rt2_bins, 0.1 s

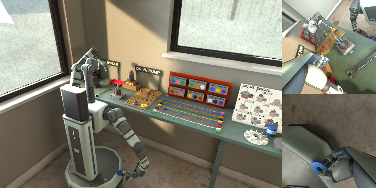R 38 -284 249, -14 99 -4, 0 -4 -100, 14, tips 12 26 104, 19 53 105, 6 52 105, -8 34 55. L 478 205 987, 0 0 -100, -7 100 0, 81, tips 13 10 103, 18 -89 104, 3 -89 105, -11 -90 102. Base. Camera -927 -934 1638, 79 40 -46, 46 -89 2

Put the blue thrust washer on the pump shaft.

0 128 129 128 128 128 128 210 128 128 128 128 128 128 128 128 128 128 128 128 128 128 128 128 128 128 0 128 128 128 128 128 128 128 128 128 128 128 128 128 128 128
